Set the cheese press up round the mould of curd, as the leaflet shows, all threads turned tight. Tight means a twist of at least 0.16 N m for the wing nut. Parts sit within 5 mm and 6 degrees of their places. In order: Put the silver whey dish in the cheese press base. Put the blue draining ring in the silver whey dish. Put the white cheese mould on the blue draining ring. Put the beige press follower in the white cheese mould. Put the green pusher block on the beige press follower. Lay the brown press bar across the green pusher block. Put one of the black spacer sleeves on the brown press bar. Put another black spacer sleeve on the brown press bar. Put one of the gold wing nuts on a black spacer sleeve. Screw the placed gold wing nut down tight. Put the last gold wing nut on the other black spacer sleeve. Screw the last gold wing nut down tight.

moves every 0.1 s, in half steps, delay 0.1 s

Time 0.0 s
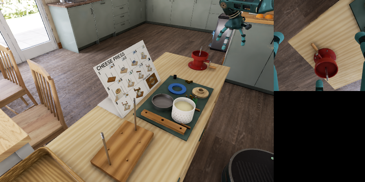C538 R640596490500600500402500517148t500416653i573542653m427542653e656529437

hold
B500500505
B499500519
R497500499 B499500538
B498500554
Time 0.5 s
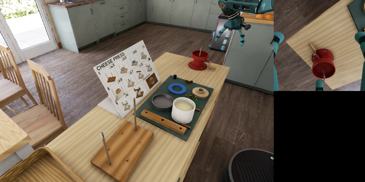C538 R636596487500600500401500514148t500416653i573542653m427542653e655529436

B498500564
R497500497 B498500566
B498500562
B498500551
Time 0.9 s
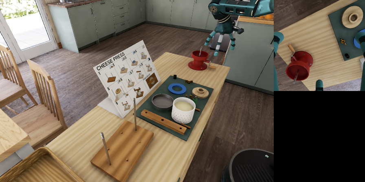C538 R615596469500600500400500496148t500416653i573542653m427542653e644528424

B498500536
R504500502 B500500518
B507500510
R502500504 B521500517
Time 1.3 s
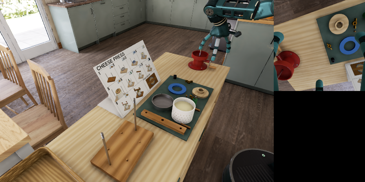C538 R606596459500600500401500487148t500416653i573542653m427542653e638529414

B537501532
R486502496 B548502544
B552502547
B549502542
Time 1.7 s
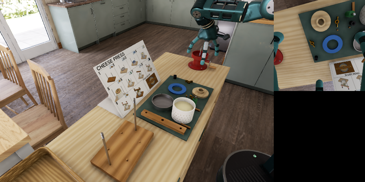C538 R582596445500600500403500477148t500416653i573542653m427542653e621529406

B538501533
B522501519
R517496507 B510500502
B513500484
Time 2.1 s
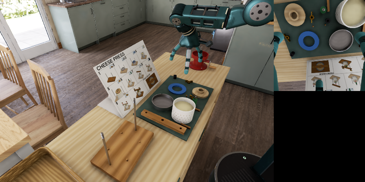C538 R560596430501600500405501469148t500416653i573542653m427542653e601528392

B526499467
R492502501 B542498452
R484506498 B553497441
R486506499 B560497434
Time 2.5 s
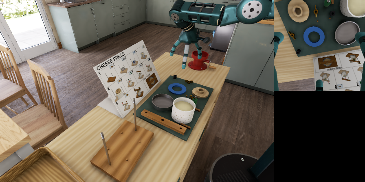C538 R559595441499600500402499479148t500416653i573542653m427542653e595529397

B562496432
B559497434
B552497441
B542498453
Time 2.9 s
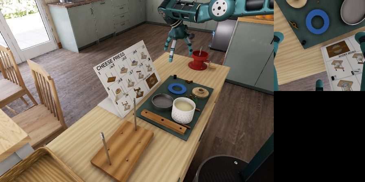C538 R553596458500600500400500497148t500416653i573542653m427542653e580529410

B529499468
B514500486
R503496495
hold
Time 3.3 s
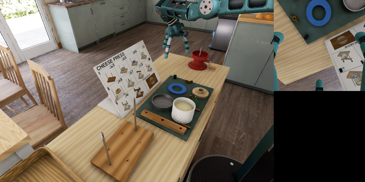C538 R550596468501600500400501507148t500416653i573542653m427542653e574529418

hold
hold
hold
hold
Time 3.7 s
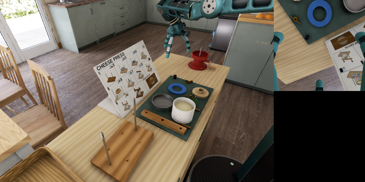C538 R551596468500600500400500507148t500416653i573542653m427542653e574529417

hold
hold
hold
hold
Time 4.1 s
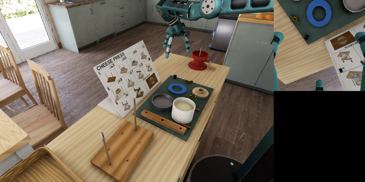C538 R551596468500600500400500507148t500416653i573542653m427542653e573529417

R489492508505502503500
R481482518511506506500
R473470530516508511500
R469460537522510516500
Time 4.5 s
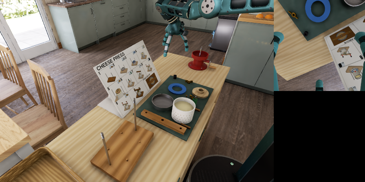C538 R548594470497600505400497509148t500416653i573542653m427542653e573529417

R463452542526514519500
R460448543529516521500
R458442545529516521500
R460442543527518521500
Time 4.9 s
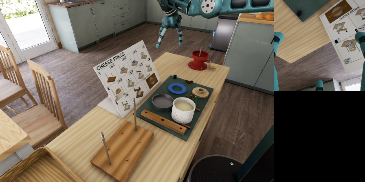C538 R540583480485596525403480517148t500416653i573542653m427542653e573529417

R463440538527518523500
R464440536525518526500
R468440533525518526500
R469440529523520526500
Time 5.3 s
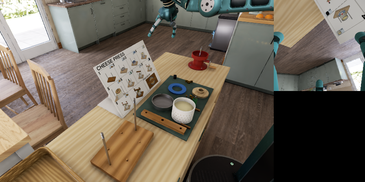C538 R532570489474586545411461524148t500416653i573542653m427542653e572527417

R473444526521520524500
R474444523522520526500
R478446521520520527500
R481450516518522527500
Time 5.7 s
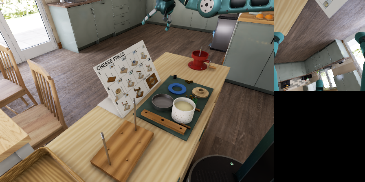C538 R526557495467571562424441528148t500416653i573542653m427542653e571528416

R482454514516522527500
R486458511516522529500
R487462509514524530500
R491466504512524528500
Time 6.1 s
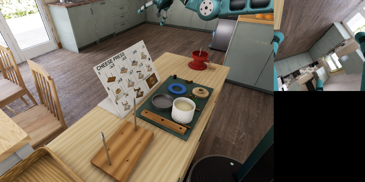C538 R523548498466556575443424531148t500416653i573542653m427542653e571530415

R492474502510524529500
R494480499508524529500
R495486497506524529500
R499494494502524530500
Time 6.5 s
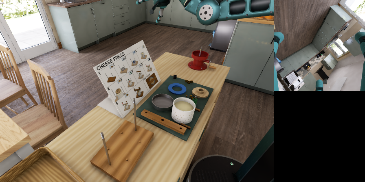C538 R521542498469544584467412534148t500416653i573542653m427542653e571534413

R500502492500526531500
R502508489500526529500
R504516487498526529500
R505524483494526530500
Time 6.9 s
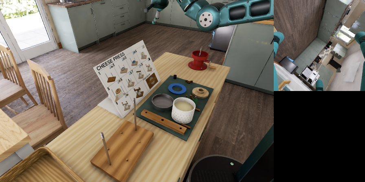C538 R522542497477538589493408538148t500416653i573542653m427542653e571539411

R506532480491526528500
R508534480493524524500
R506524487495516515500
hold
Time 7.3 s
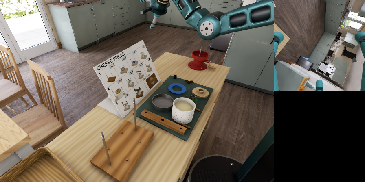C538 R523549493486540591518411542148t500416653i573542653m427542653e572546408

R500500500
hold
R500504500498500500500
R504520489494510509500
R508540478490520520500
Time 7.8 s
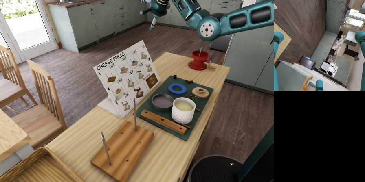C538 R523550493486540590520412542148t500416653i573542653m427542653e572547407

R510554469486526523500
R510558467484528524500
R511560465482528522500
R513564461480526522500
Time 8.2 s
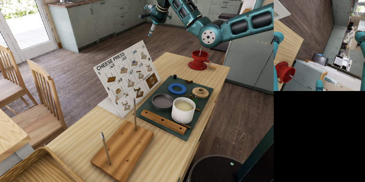C538 R525560487495547588540420545148t500416653i573542653m427542653e574553404

R512566459480526520500
R512566457479528518500
R513566455479528518500
R513566451479526518500
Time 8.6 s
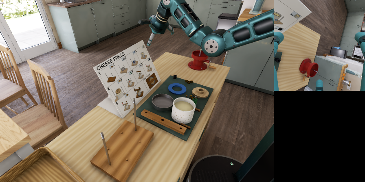C538 R528574478504560580561435545148t500416653i573542653m427542653e577561399

R514566448477526517500
R512564447477528517500
R513562444476528515500
R513560442476526515500
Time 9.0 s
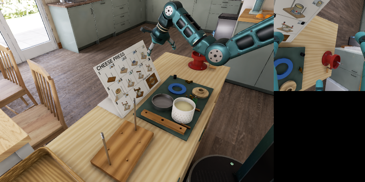C538 R531588467510573568577451541148t500416653i573542653m427542653e581568394

R511556443476526515500
R509554441476528515500
R508548437474528513500
R508544437474526513500
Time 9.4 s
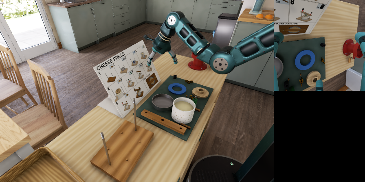C538 R534601455514584552589466532148t500416653i573542653m427542653e585574389

R508540437474526515500
R506536436474528515500
R504530436474528513500
R500526437474526513500
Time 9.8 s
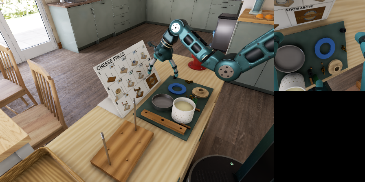C538 R535610440513594533596481518148t500416653i573542653m427542653e589579384

R498520437474526515500
R496514438476526515500
R495508444478522513500
R495504454480518512500
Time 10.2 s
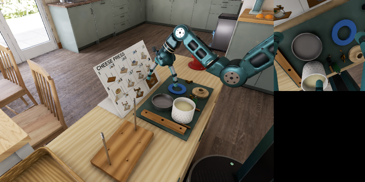C538 R535614427507599513600493501148t500416653i573542653m427542653e593582379

R496500468485514509500
R498498478491510506500
R497498486495504503500
R498500492496502503500
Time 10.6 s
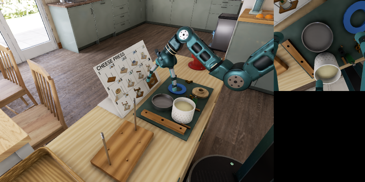C538 R534614419501600502600499491148t500416653i573542653m427542653e596584377

hold
hold
hold
R500502500500490500500t500505500i496498500m504498500
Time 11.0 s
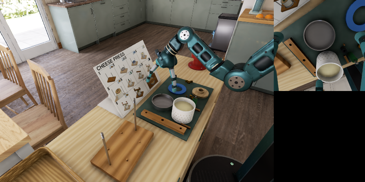C538 R533614418500600500600500490148t500416653i573542653m427542653e596584376

R500506500500478500500
R500508500500470500500t500504500i496498500m504498500
R500510500500464500500t500505501i493496502m507496502
R500510500500462500500t500500499i499500500m501500500
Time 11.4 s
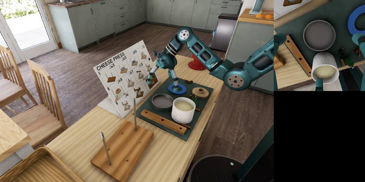C538 R533616417500600500600500507141t500421653i568539653m432539653e596584377

R500510500500462500500t500504501i493496501m507496501
R500510500500462500500t500511502i484491502m516491502
R500512500500462500500t500499500i503502499m497502499
R500512500500462500500
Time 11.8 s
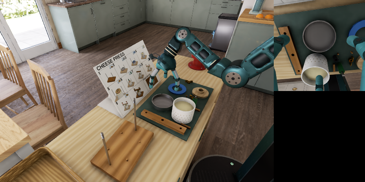C538 R533618417500600500594500534118t500429654i557533655m443533655e595583380

R500510500500462500500
R500510500500462500500
R500510500500464500500
R500512500498464498500
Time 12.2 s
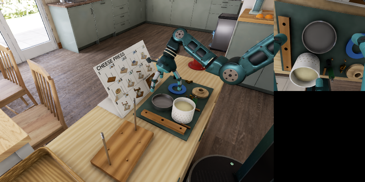C538 R533620417500600501581500559139t500422653i568539653m432539653e593581383

R500512500498462498500
R500512500500464500500
R500512500500466500500
R500508500500474500500
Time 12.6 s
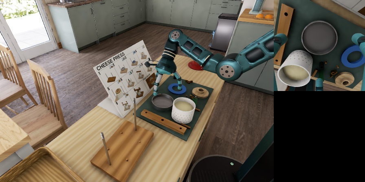C538 R533623417500600500562500578140t500422653i568539653m432539653e591579385

R500506500500482500500
R500504500500490500500
R500502500500494500500
hold
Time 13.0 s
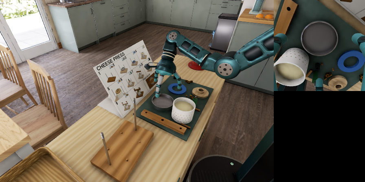C538 R533624418500600500552500585140t500422653i568539653m432539653e589577387

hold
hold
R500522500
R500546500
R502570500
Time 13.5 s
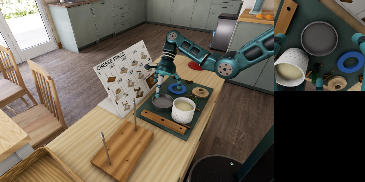C538 R533626418500600500552500585140t500422653i568539653m432539653e589577387

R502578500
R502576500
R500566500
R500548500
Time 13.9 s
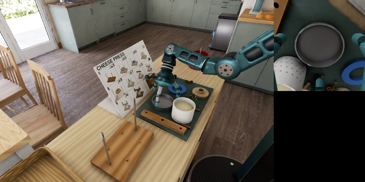C538 R534641417500600500552500586140t500422653i568539653m432539653e589577387

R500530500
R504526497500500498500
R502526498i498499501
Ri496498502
